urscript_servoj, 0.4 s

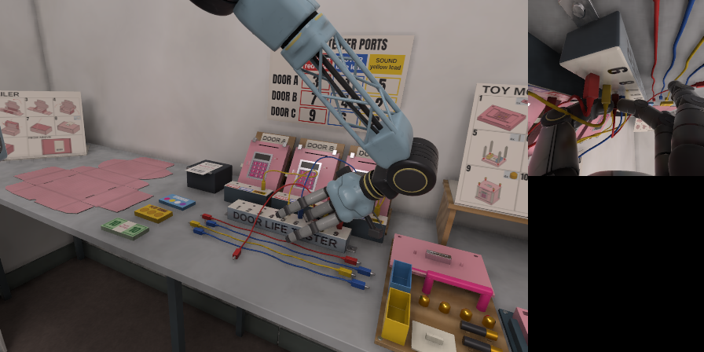R joints -43 77 -40 80 -87 -85 -57, 696 422 61, -32 67 -67, -91 -41 3, 4, tips 0 -16 158, 30 95 176, 0 12 161, -30 95 176. Torso joints 589. Base. Camera 375 -188 402, 27 90 -34, 96 -27 5
servoj([-0.7431, 1.3438, -0.7037, 1.3896, -1.5214, -1.4827, -0.9892])
rq_move(248)
set_thumb([0.000, -0.016, 0.158])
set_index([0.030, 0.095, 0.176])
set_middle([0.000, 0.012, 0.161])
set_ring([-0.030, 0.095, 0.176])
set_torso([0.589])
set_base([0.000, 0.000, 0.0000])

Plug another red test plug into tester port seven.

servoj([-0.7175, 1.4044, -0.7162, 1.2309, -1.6341, -1.5669, -1.0141])
rq_move(255)
set_thumb([0.000, 0.001, 0.148])
set_middle([0.000, -0.015, 0.143])
